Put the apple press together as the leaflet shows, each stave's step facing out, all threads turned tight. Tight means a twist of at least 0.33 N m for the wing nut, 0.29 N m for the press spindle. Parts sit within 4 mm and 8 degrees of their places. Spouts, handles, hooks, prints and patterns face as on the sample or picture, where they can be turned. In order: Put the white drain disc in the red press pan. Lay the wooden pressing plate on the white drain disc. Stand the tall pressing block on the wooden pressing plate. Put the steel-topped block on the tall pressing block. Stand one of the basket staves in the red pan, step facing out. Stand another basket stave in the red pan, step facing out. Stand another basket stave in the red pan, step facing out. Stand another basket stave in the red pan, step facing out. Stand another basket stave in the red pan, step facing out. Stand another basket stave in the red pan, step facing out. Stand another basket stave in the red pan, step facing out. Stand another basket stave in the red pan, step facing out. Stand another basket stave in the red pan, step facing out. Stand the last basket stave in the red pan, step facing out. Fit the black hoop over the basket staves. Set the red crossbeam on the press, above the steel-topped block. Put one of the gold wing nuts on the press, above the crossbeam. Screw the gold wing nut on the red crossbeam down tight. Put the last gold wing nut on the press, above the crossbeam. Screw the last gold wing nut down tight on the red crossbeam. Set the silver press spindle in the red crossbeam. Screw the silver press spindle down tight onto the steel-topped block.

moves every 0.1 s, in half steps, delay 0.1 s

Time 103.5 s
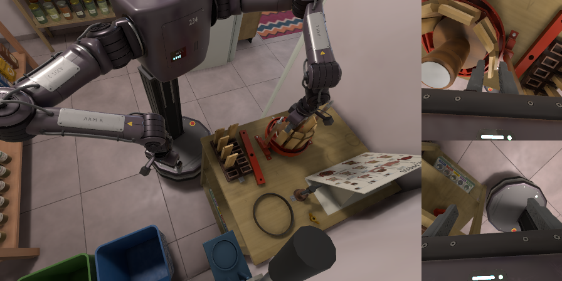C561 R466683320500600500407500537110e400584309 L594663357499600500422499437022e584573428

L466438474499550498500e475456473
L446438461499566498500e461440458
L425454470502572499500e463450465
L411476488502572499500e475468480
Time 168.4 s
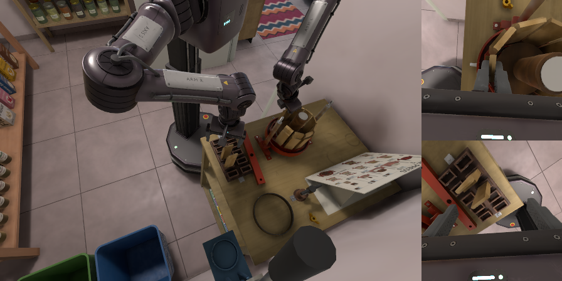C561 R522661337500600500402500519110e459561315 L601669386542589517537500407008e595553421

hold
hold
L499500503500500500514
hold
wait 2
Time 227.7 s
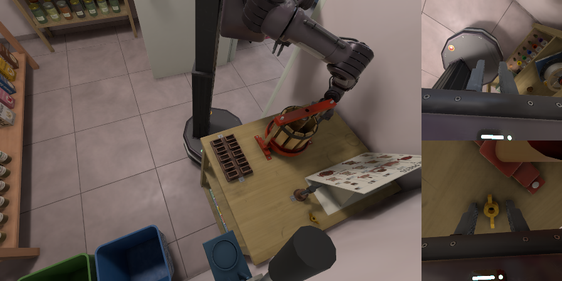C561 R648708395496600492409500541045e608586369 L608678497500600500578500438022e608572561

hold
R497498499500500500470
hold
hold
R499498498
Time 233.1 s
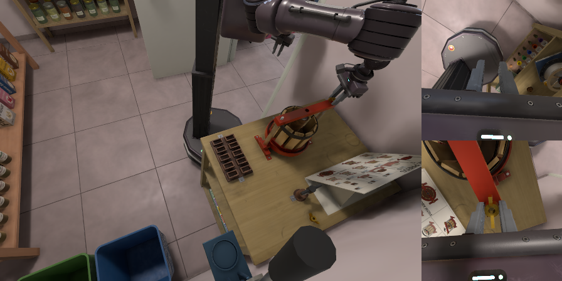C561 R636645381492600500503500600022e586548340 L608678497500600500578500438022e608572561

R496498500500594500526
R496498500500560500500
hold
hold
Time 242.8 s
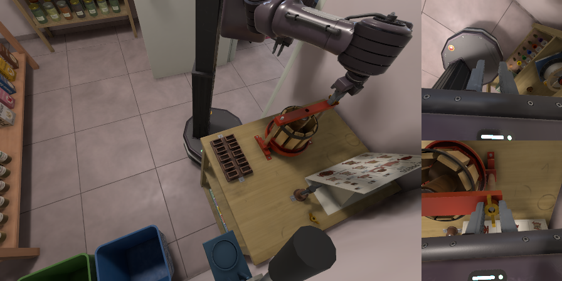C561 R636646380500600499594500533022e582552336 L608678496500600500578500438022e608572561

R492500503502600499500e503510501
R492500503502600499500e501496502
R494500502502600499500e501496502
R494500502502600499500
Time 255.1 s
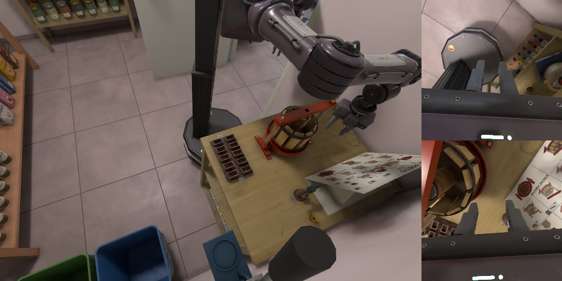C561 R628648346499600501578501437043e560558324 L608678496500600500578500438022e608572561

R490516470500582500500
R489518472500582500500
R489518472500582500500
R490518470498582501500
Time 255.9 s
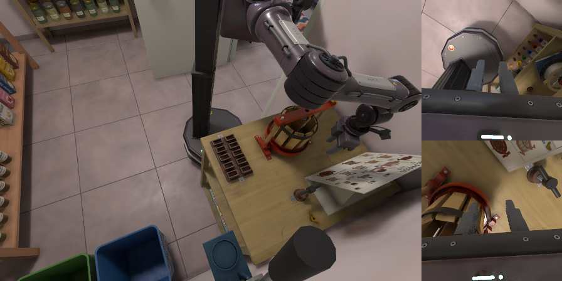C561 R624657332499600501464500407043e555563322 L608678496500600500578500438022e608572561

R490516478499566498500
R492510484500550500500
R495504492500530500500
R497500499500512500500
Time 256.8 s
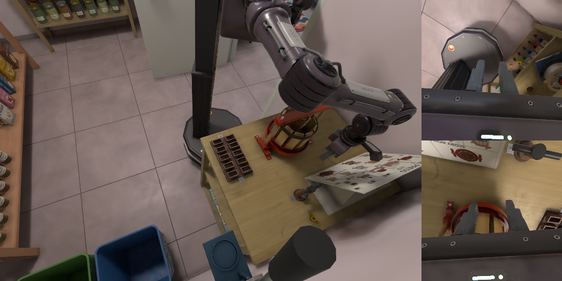C561 R622661326500600501420500440043e553566322 L608678496500600500578500438022e608572561

R498526501e506528501 L498528501e502530499
R499538503e506540501 L499540503e500540500
R499548503e508540502 L499548503e502544496
R497548502e507542500 L498548501e503544498
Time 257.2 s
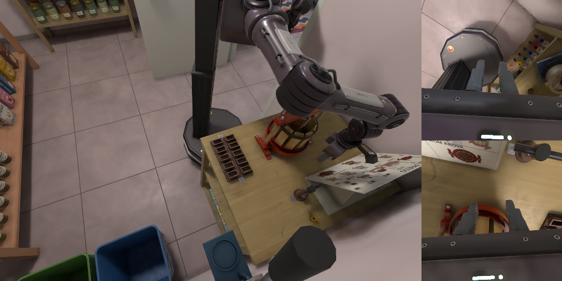C561 R622667326499600501420500440043e553571322 L608684496500600500578500438022e608577561

R498536501e506538501 L498540501e502538499
R497526502e506530501 L498528501e502530499
R498532501e506534501 L497534502e502536499
R498540501e506542501 L498540501e502542499
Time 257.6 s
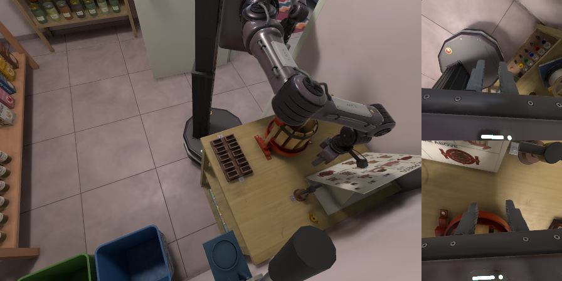C561 R622676326499600501420500440043e554579322 L608693496500600500578500438022e609586561

R498542501e506544501 L498542501e502542499
R498538501e506542501 L498538501e500540500
R497534502e506536501 L498534501e500538500
R497530502e503534501 L499534503e502534499
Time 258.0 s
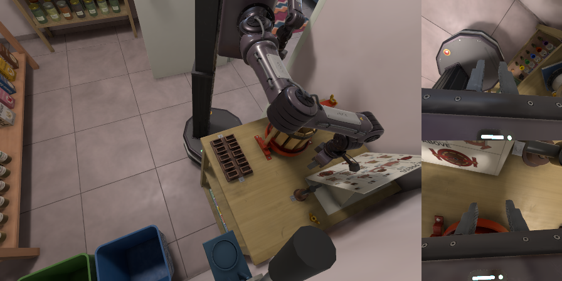C561 R622685326499600501420500440043e554588322 L608702496500600500578500438022e609595561

R499526503e503538501 L498530501e502534499
R499518503e503530501 L498518501e498526501
hold
hold
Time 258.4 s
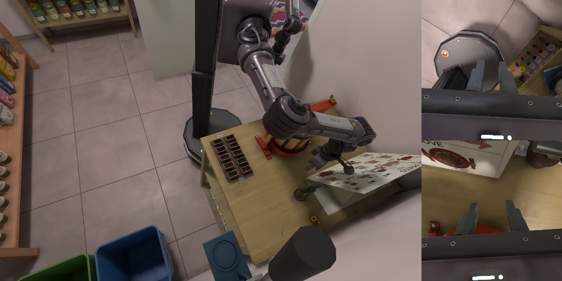C561 R622691326500600501420500440043e553596322 L608709496500600500578500438022e608602561

hold
hold
R498498501
R501492497
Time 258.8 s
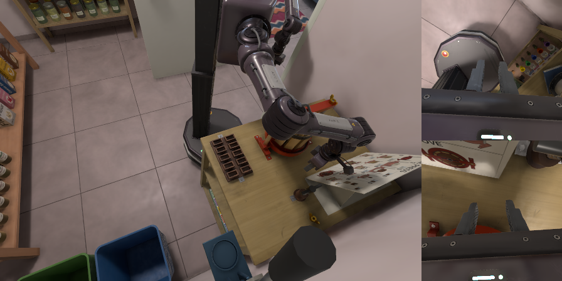C561 R622691326500600501420500440043e553596322 L608709496500600500578500438022e608602561

R507474486
R513456472
R517444456499502498500
R507446438
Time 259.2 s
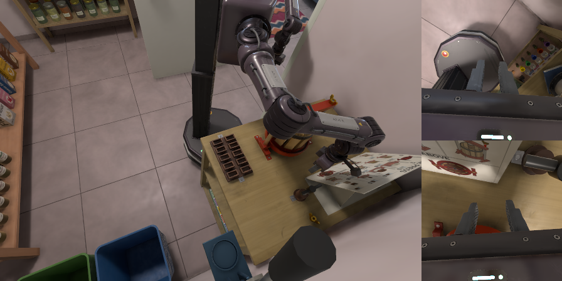C561 R624685322500600501420500440043e554595322 L608709496500600500578500438022e608602561

R485460414498502501500
R464476400498504501500
R450494397
R446506399
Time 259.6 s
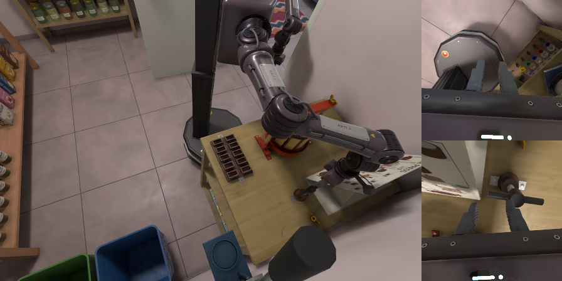C561 R620677302500600500419500442043e552594322 L608709496500600500578500438022e608602561

R451516398500502500500
R465526406e530498506
R494538425497502499500
R522546445
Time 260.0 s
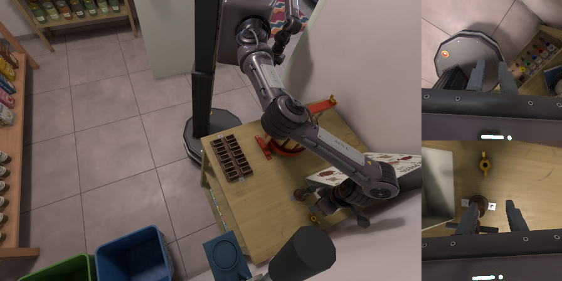C561 R611682280500600501418500443043e552595322 L607709496500600500578500438022e608602561

R541562468498502501500
R547564484
R530556495497502499500
R510536501
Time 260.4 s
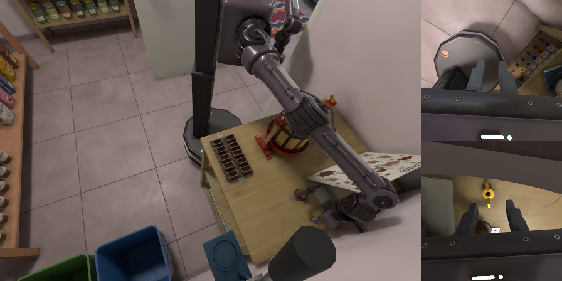C561 R620696273499600500418500443043e573602328 L608709496500600500578500438022e608602562

R497514502
hold
R498498504
hold
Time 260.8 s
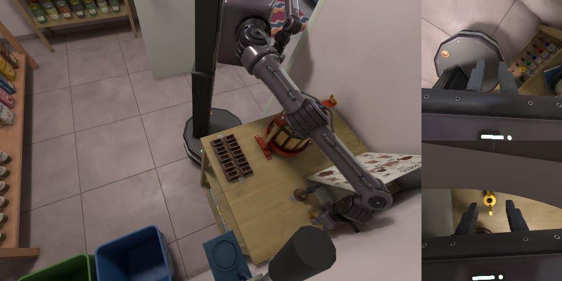C561 R620699273500600499417500444043e576606330 L607709496500600500578500438022e608602562

R500506504
R502522506502500499500
R500536507
R499538506500500500500e522536519
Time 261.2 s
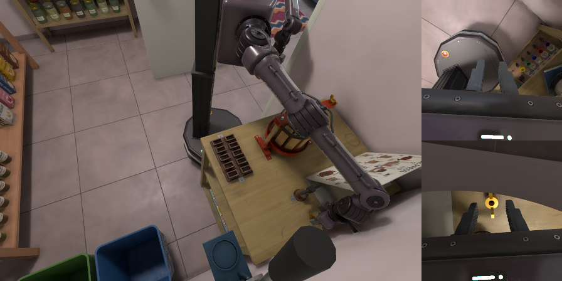C561 R621703273500600500417500444043e578608331 L608709496500600500578500438022e608602562

R498530504500500500460e515528516
R498514504500500500460
R497502502498500501460
hold
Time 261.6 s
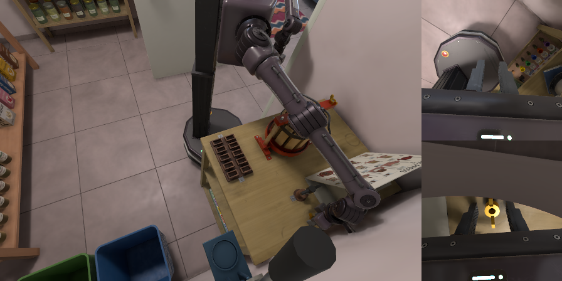C561 R621708273500600500417500444041e580613334 L608709496500600500578500438022e608602562

R497500507500500500466
hold
R498500504
hold
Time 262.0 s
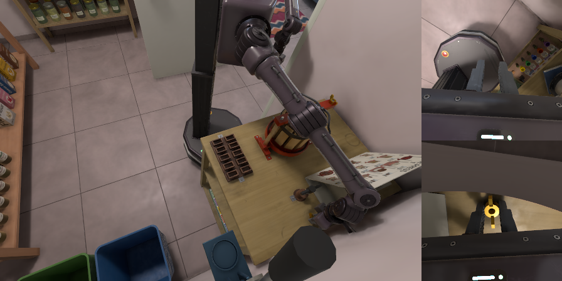C561 R621708273500600500417500444022e581613334 L608709496500600500578500438022e608602561

hold
R494478506500490500500
R494454509500476500500
R487424513499456498500
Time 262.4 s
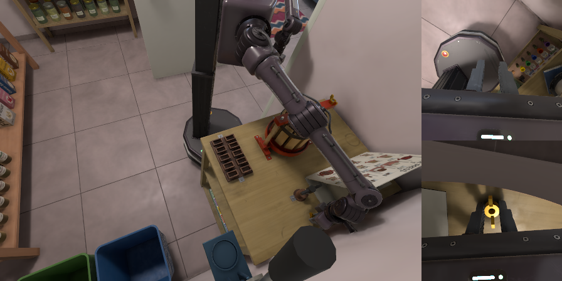C561 R621706274500600500420500439022e580612334 L608709496500600500578500438022e608602562

R480406525500436500500
R477398534500426500500
R480406546500424500500
R493426566501424502500e446462487
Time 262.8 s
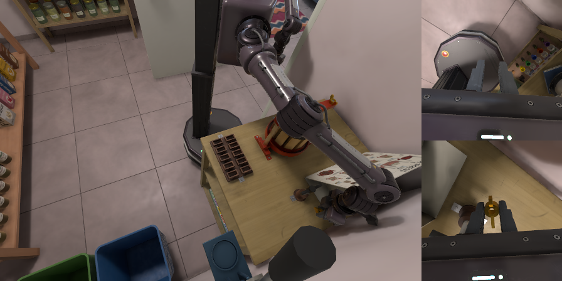C561 R618686279501600499458500409022e564596325 L607709496500600500578500438022e608602562

R508446586501424502500e465474494
R520468597501422502500e477482498
R526486602500422500500
R530496605500424500500
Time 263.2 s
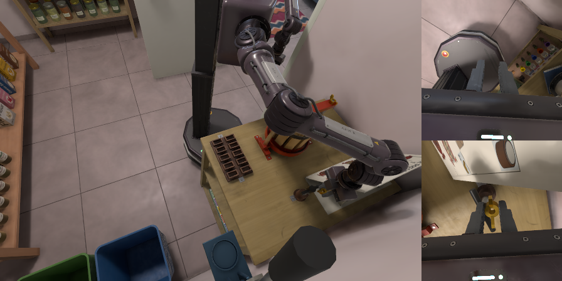C561 R620677297500600500516500401022e553590322 L608709496500600500578500438022e608603562

R531504604500424500500
R535508601500422500500
R536506600500422500500
R538504599500426500500
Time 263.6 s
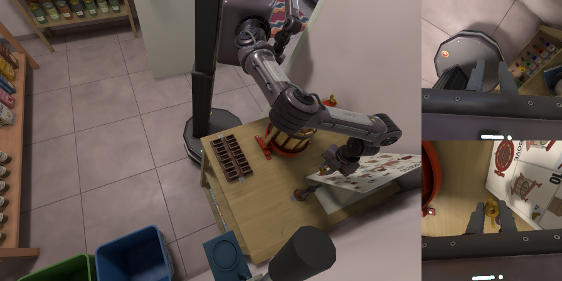C561 R628678320500600499569500427022e556589323 L608709496500600500578500438022e608603562

R537500593500430500500e556478521
R532492572500442500500
R529484548502454499500
R524478525502466499500
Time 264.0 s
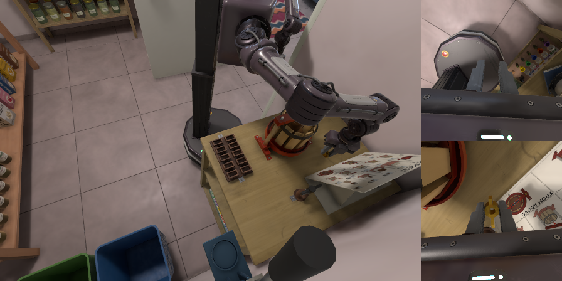C561 R636677337500600499595500468022e566585326 L608709497500600500578500438022e608603562

R518474505500474500500
R509480499500486500500
R503492501
R498498501
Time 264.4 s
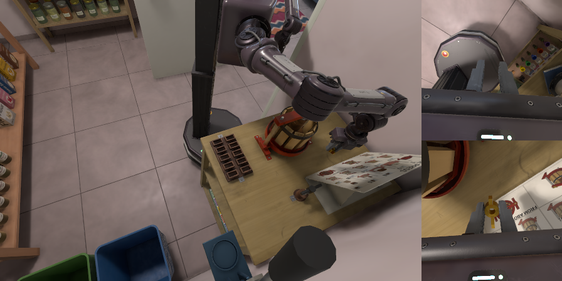C561 R640674339500600500599500484022e569583328 L608709496500600500578500438022e608603562

hold
hold
B496497491
B490493475
B483489458
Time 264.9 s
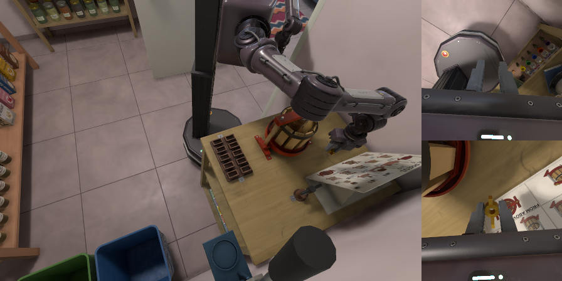C561 R637674337500600500598500482022e568583328 L608709495500600499577500436022e608603561

B477485446
B473482438
B472482436
B474484439
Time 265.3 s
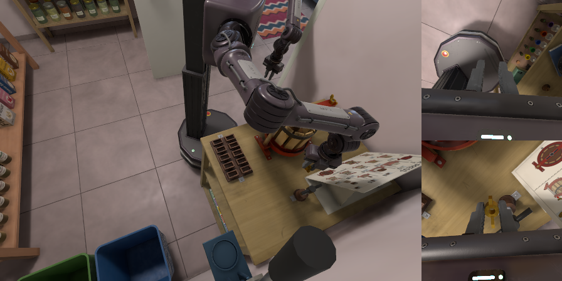C561 R603674315500600500594500465022e537583319 L601709476500600500565500424022e614603543

B478486446
B483489459
B490493475
hold
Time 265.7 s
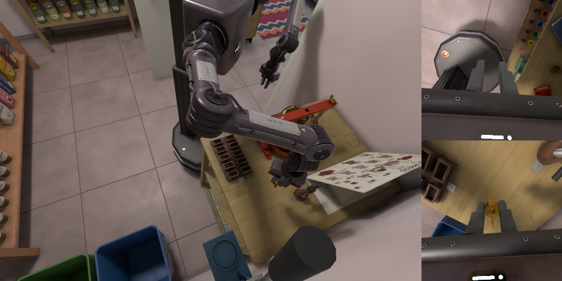C561 R571674302500600500588500452022e504583315 L594708461500600500553500415022e616603523

hold
hold
hold
hold
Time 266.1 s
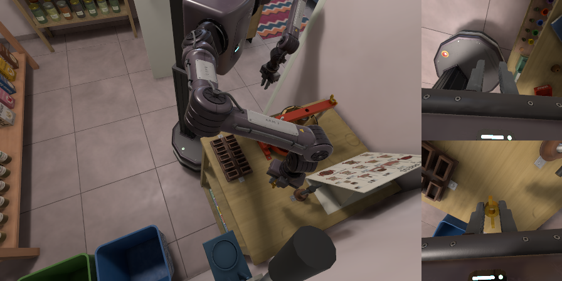C561 R572674302500600500587500452022e502583315 L595709461499600500553500415022e616603522

hold
hold
hold
hold
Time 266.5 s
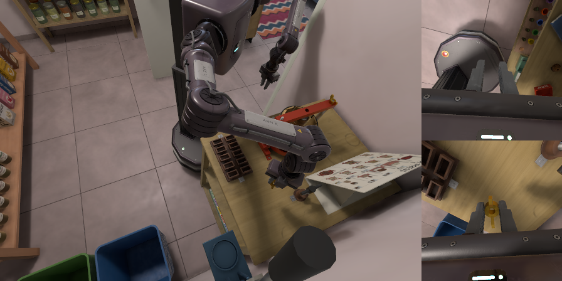C561 R571674301500600500587500451022e501583315 L594709460500600500552500415022e616603522

hold
R499486517
R501470535
R507454555
